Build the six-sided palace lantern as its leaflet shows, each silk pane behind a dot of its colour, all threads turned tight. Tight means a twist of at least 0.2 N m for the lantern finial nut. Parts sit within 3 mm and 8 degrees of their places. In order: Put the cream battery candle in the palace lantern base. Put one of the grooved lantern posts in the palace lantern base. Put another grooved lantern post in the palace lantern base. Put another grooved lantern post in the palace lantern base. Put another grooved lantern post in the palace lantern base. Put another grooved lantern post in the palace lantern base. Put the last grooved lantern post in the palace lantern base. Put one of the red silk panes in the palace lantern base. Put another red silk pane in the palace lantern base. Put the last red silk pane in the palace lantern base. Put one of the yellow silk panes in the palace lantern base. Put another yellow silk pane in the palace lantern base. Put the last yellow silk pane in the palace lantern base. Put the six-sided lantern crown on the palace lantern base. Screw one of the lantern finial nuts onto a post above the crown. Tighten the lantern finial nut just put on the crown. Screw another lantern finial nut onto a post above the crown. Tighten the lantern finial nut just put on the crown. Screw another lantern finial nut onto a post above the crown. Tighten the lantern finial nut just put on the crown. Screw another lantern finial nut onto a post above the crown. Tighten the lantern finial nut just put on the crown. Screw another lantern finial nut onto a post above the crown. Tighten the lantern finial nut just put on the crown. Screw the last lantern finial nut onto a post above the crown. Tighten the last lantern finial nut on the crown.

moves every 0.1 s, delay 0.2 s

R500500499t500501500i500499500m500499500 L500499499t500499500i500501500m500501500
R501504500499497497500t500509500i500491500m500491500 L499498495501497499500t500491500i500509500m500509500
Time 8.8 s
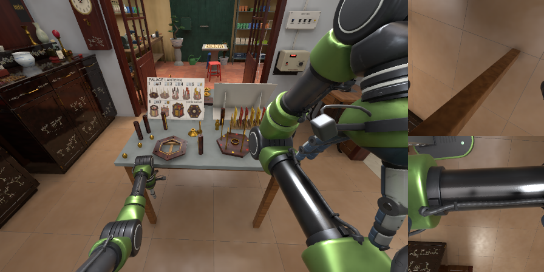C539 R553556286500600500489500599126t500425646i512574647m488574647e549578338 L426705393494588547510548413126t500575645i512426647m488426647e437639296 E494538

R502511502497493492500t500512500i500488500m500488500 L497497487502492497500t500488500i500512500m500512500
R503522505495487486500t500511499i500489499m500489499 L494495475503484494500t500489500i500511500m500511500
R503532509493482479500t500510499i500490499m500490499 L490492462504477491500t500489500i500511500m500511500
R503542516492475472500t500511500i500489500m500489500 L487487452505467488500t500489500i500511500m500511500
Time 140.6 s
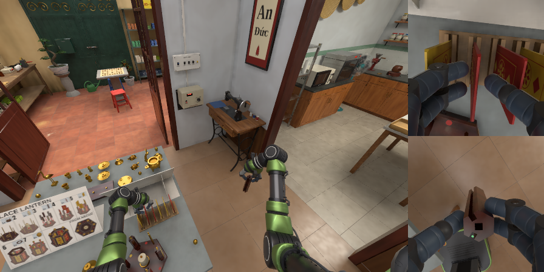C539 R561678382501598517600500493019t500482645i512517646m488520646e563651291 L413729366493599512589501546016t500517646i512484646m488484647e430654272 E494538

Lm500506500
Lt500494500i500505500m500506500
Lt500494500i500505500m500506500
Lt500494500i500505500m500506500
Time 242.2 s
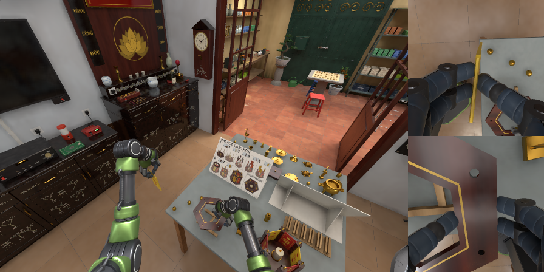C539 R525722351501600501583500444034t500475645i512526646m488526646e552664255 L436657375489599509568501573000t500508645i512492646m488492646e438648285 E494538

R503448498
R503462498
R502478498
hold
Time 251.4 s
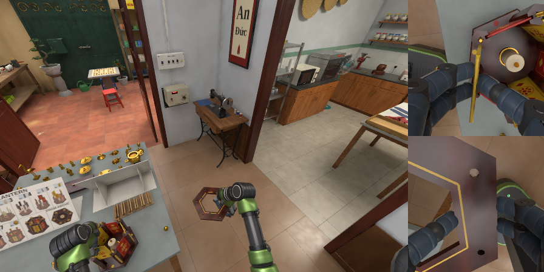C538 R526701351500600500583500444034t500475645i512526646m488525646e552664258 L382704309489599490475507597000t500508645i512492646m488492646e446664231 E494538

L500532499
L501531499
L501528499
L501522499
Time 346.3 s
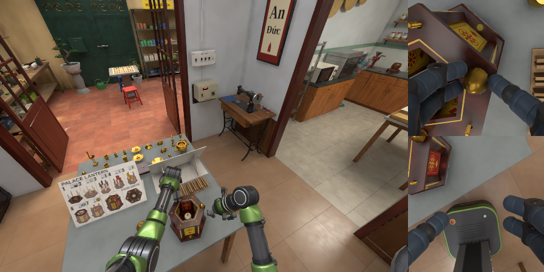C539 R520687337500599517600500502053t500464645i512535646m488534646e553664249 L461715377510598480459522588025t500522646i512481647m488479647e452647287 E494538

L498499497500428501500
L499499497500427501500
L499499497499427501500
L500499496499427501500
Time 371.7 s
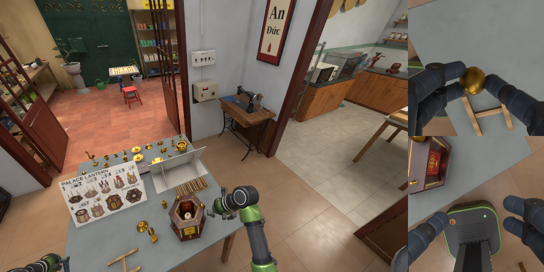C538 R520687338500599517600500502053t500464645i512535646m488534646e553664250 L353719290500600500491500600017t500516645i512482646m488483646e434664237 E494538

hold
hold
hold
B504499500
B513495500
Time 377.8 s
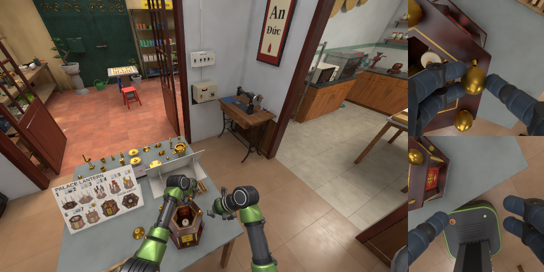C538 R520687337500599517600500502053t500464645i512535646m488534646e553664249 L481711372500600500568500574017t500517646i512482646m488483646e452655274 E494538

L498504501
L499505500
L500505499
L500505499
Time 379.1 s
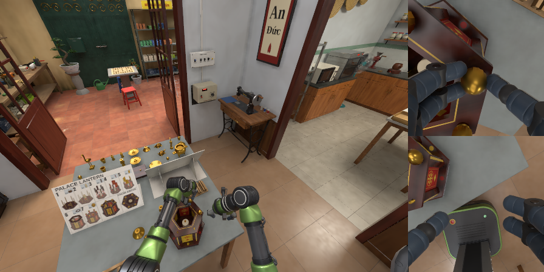C538 R520687337500599517600500502053t500464645i512535646m488534646e553664249 L480715372499600500568501574017t500517645i512483646m488483646e452654275 E494538

L500501498499506500500t500492497
L500501498498517501500
L500501498497534504500
L500501498496550507500
L501501497496562509500
L501500497497567510500
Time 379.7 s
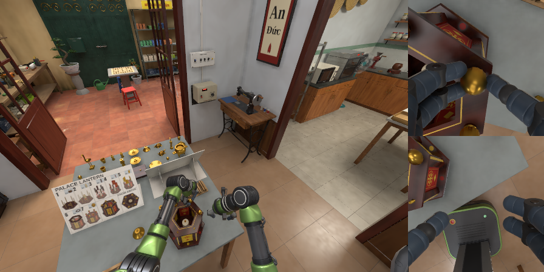C538 R520687337500599517600500502053t500464645i512535646m488534646e553664249 L481716372497600498579503561017t500517645i512483646m488484646e452652278 E494538

L500500496499569509500
L499500496501569508500
L498500496502569506500
L497500496501569503500
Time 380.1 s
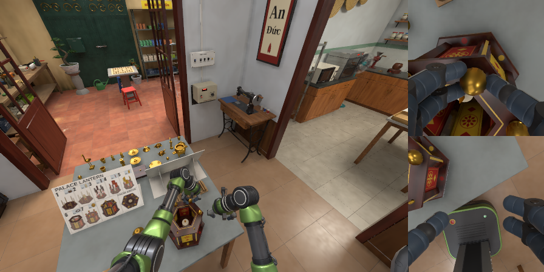C539 R520687337500599517600500502053t500464645i512535646m488534646e553664249 L481716372485599502598515490017t500517645i512483646m488484646e455645288 E494538

L496500497500569501500
L496500498500569501500
L496500498500569500500
L496500499500569500500
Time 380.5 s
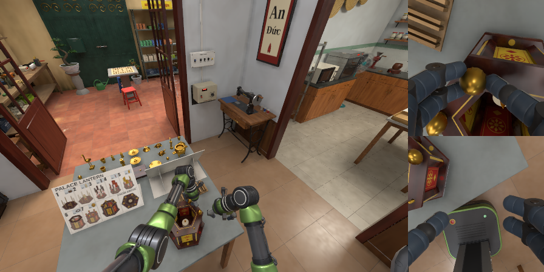C538 R520687337500599517600500502053t500464645i512535646m488534646e553664249 L480716371488598517558520421017t500517645i512482646m488483646e457641293 E494538

L496499500500569500500
L496499500500569501500
L497499501501569501500
L498499501501569501500
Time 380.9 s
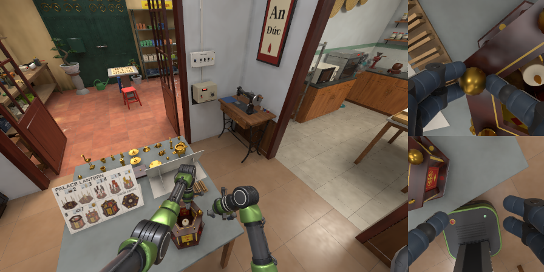C538 R520687337500599517600500502053t500464645i512535646m488534646e553664249 L480716371507598520472521406017t500517645i512482646m488484646e460639295 E494538

L499499501501569500500
L499499501501570500500
L499499501501570500500
L500499501501569501500
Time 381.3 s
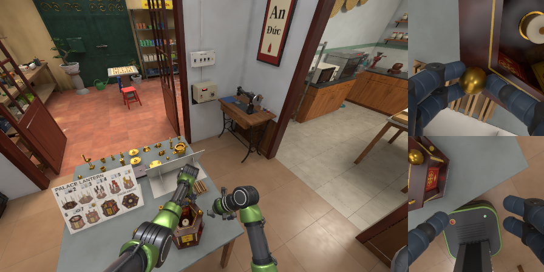C539 R520687337500599517600500502053t500464645i512535646m488534646e553664249 L479716372519598511417522448017t500517645i512482646m488484646e461640293 E494538

L500499501501569501500
L501499500501569500500
L501499500501569500500
L501499499501569500500
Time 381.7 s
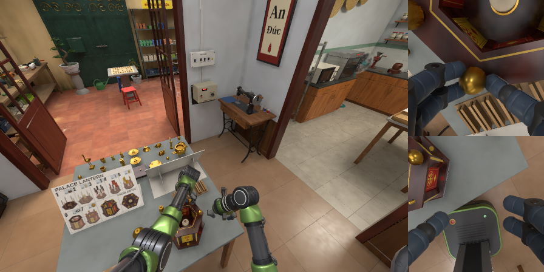C539 R520687337500599517600500502053t500464645i512535646m488534646e553664249 L479716372520598491409522536017t500517645i512482646m488484646e460644288 E494538

L501499499502569500500
L501499498501569499500
L501499499501557499500
L500499499501535499500
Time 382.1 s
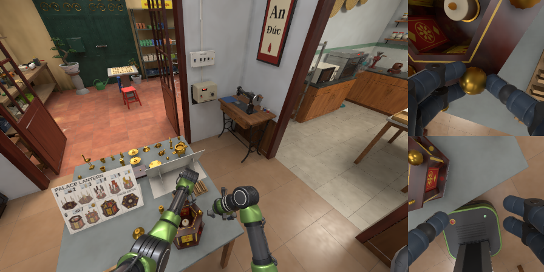C539 R520687337500599517600500502053t500464645i512535646m488534646e553664248 L480716372509598480456522587017t500517645i512482646m488484646e459646285 E494538

hold
hold
hold
hold
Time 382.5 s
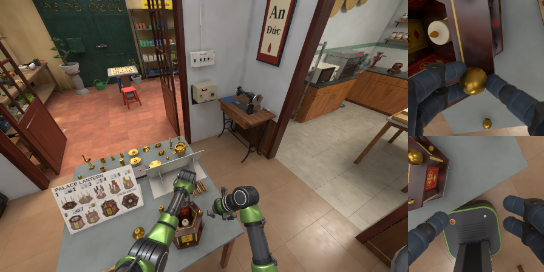C539 R520687337500599517600500502053t500464645i512535646m488534646e553664249 L480716373499598479504521598017t500517645i512482646m488484646e458648284 E494538

L498498498500498500500t500496499i500503499m500502499
L497496498501495500500t500501500i500501500m500501500
L497496498501485500500t500502500i500499500m500499500
L496497498500473500500t500502500i500497500m500497500
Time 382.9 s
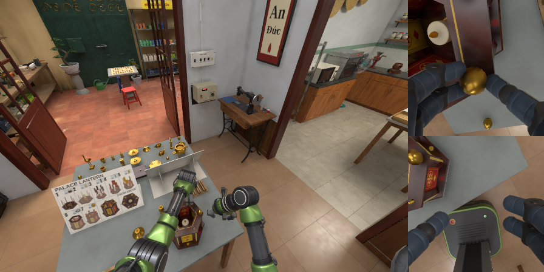C539 R520687337500599517600500502053t500464645i512535646m488534646e553664249 L480716373499598479503521598018t500517645i512482646m488484646e458648284 E494538

L496498498499456500500t500503500i500495500m500496500
L496499498499442500500i500497500
L497499498500433500500i500499500
L498499498500429500500t500502500m500498500
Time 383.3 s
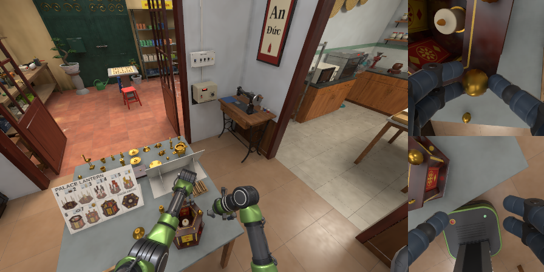C538 R520687337500599517600500502053t500464645i512535646m488534646e553664249 L479715372507598480468522592025t500521645i512479646m488480646e458648284 E494538

L498499498500428501500m500498500
L498499497500428501500i500499500
L499499496500428501500t500501500
L500498497500428501500m500499500
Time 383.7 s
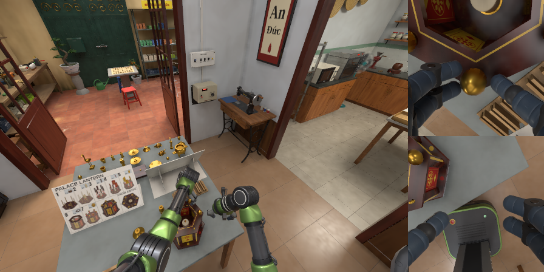C539 R520687337500599517600500502053t500464645i512535646m488534646e553664249 L479715372520598492410522537028t500523645i512478646m488478647e460645287 E494538

L500499497499428500500i500499501
L500499497499428500500
L501499497499428500500
L501498497499428500500
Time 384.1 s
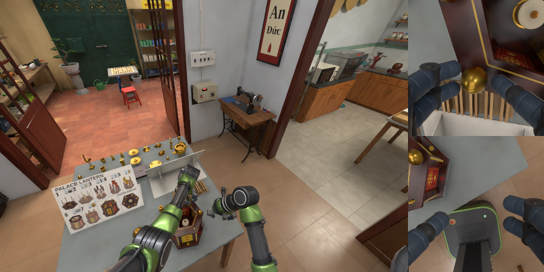C539 R520687337500599517600500502053t500464645i512535646m488534646e553664249 L479715372519598511414522454030t500524645i512477647m488477647e461642291 E494538

L501499497499428500500
L501499498499428499500
L502499499499428499500
L502499500499428499500
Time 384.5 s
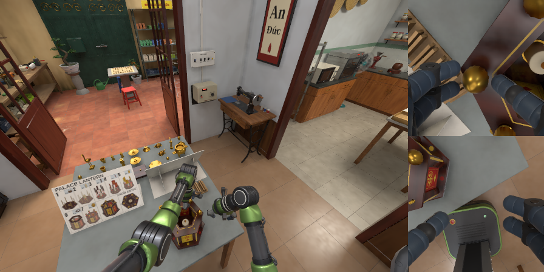C539 R520687337500599517600500502053t500464645i512535646m488534646e553664249 L480715371504598521479522405030t500524646i512476647m488477647e460640294 E494538

L501499500499428500500
L501499500499428500500
L501499500500428499500
L500499500500428499500
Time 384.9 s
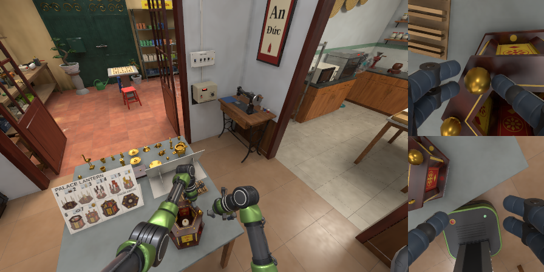C539 R520687337500599517600500502053t500464645i512535646m488534646e553664249 L480715372485598515568521430030t500524646i512476647m488477647e458641293 E494538

L500499500500428499500
L499499501500428499500
L499499501500428500500
L498499501501429500500
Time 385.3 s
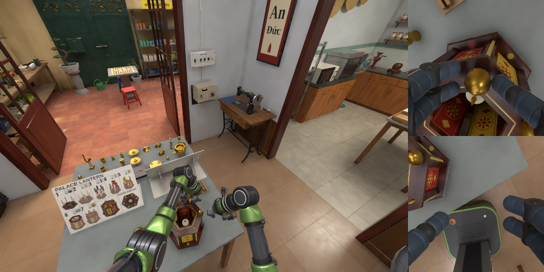C539 R520687337500599517600500502053t500464645i512535646m488534646e553664249 L480715372479598500598521496030t500524646i512476647m488477647e456644289 E494538

L498499500501429500500
L498500500501433500500
L500499500501452500500
L501499499501475500500
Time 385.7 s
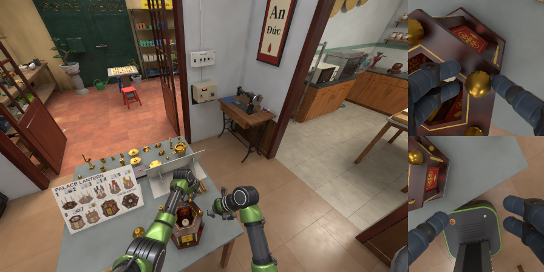C539 R520687337500599517600500502053t500464645i512535646m488534646e553664249 L479715373486598484566521572030t500524646i512476647m488477647e456647285 E494538

hold
hold
hold
L500499499500502500500t500496500i500505500m500504500
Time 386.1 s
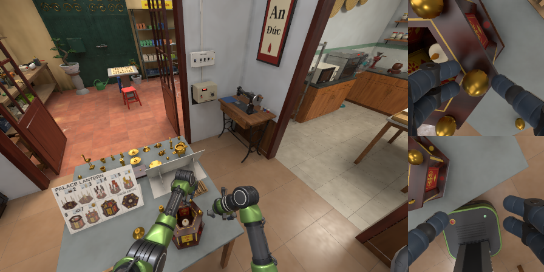C539 R520687337500599517600500502053t500464645i512535646m488534646e553664249 L480715373492598481540521589030t500524646i512476647m488477647e457648284 E494538

L501499499500505500500t500495500i500506500m500505500
L501499500500510500500t500495500i500506500m500505500
L501499499500515500500t500495500i500506500m500505500
L501499499500526500500t500499500i500506500m500501500
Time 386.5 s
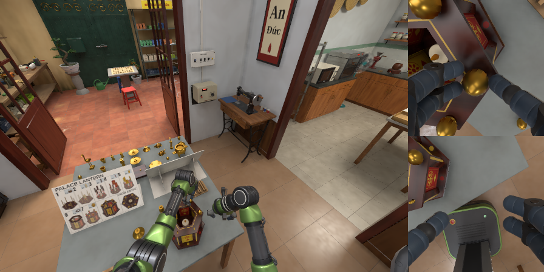C539 R520687337500599517600500502053t500464645i512535646m488534646e553664249 L480715373491598481544521588023t500520646i512481647m488480647e457648284 E494538

L501499498500537500500t500501500i500506500
L501499497500551500500t500497499i500502499m500503499
L501499497500561499500t500490497i500505497m500507498
L502499497500567499500t500485495i500508496m500510497
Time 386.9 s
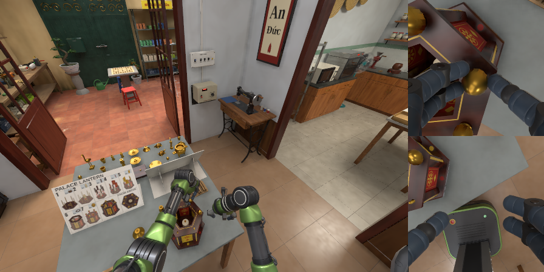C539 R520687337500599517600500502053t500464645i512535646m488534646e553664249 L480715373485598485570521568020t500520646i512485648m488481647e457648285 E494538

L501499496500569499500t500484493i500509496m500511496
L500499495500570500500t500485494
L499499495500570500500
L498499495500570500500
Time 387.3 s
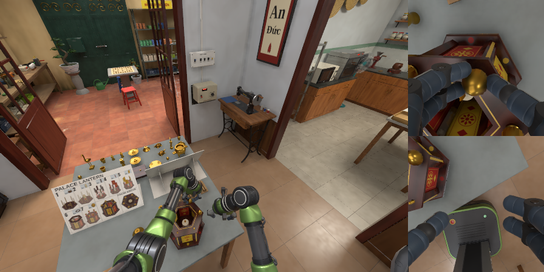C539 R520687337500599517600500502053t500464645i512535646m488534646e553664249 L481715372479598503597521487016t500518645i512487646m488483647e456645288 E494538

L497499496499569500500
L496499496499569500500
L496499497499570501500
L495499497500570501500
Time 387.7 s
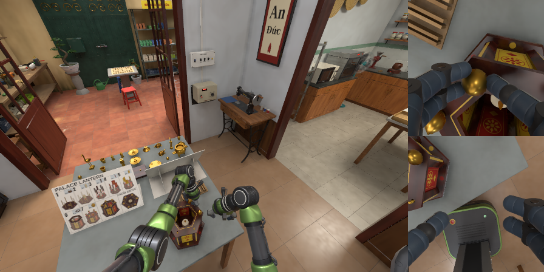C539 R520687337500599517600500502053t500464645i512535646m488534646e553664249 L481715372489598518555521419016t500518645i512487646m488483647e458641293 E494538

L495499498500570501500
L495499499500569501500
L495499500500569501500
L495499501501570501500
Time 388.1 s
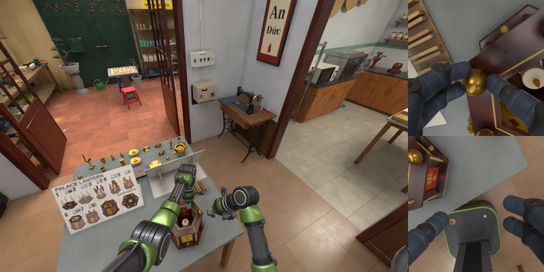C538 R520687337500599517600500502053t500464645i512535646m488534646e553664249 L480715371506598520476521405016t500517645i512487646m488483647e460639294 E494538

L495499501501570501500
L496499502501570501500
L497499503501570501500
L497499503501570501500
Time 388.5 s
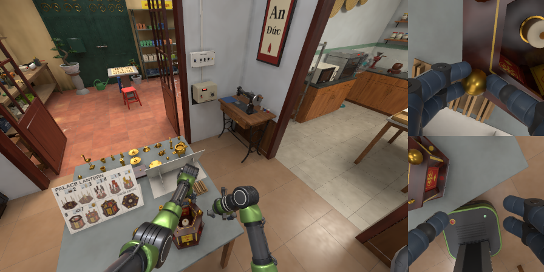C538 R520687337500599517600500502053t500464645i512535646m488534646e553664249 L480715371520598509414522454016t500517645i512487646m488483647e461641292 E494538

L498498503502570500500
L499499503502570500500
L500499503502570500500
L501499502501570500500
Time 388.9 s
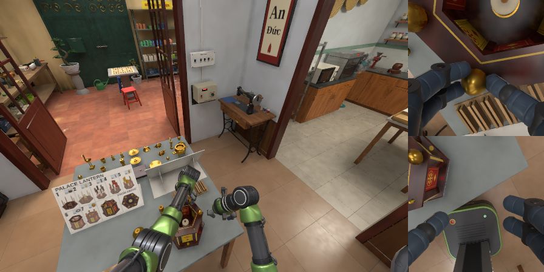C538 R520687337500599517600500502053t500464645i512535646m488534646e553664249 L479715372520598492409522535016t500517645i512486646m488482647e460644288 E494538

L501498502501569500500
L502499501501569500500
L502499501502566500500
L501498500502546499500
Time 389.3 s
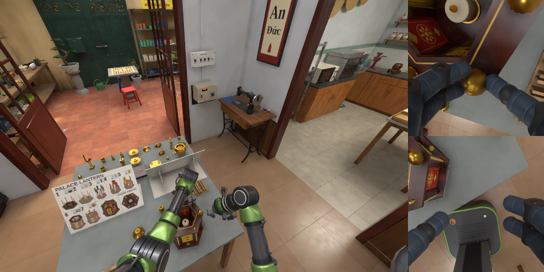C539 R520687337500599517600500502053t500464645i512535646m488534646e553664249 L479715372507598479465522591016t500517645i512486646m488482647e459647285 E494538

L500498499501524499500
Lt500487495i500509497m500513495
L500499499
hold
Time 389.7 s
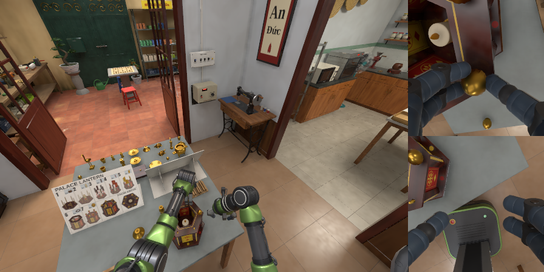C539 R520687337500599517600500502053t500464645i512535646m488534646e553664249 L479715373499598479504521598015t500517645i512487646m488482647e458648284 E494538

hold
L500498499501498500500t500490497i500507498m500510497
L501498499501494501500t500497499i500502499m500503499
L501498499500485501500t500501500i500499500m500499500
L500498498500473500500t500502500i500498500m500498500
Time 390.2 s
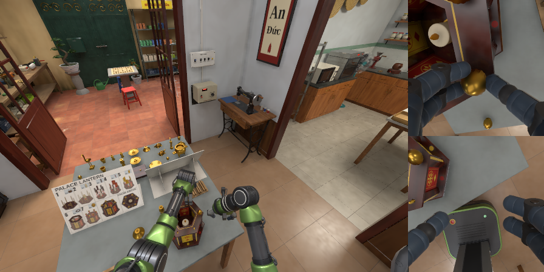C539 R520687337500599517600500502053t500464645i512535646m488534646e553664249 L480715373500598479503521598016t500517645i512486646m488482647e457648284 E494538

L500498498500456499500t500503500i500497500m500497500
L499499497500441500500t500504500i500496500m500496500
L498499497500432500500t500505500i500493500
L497500497500429501500t500505500
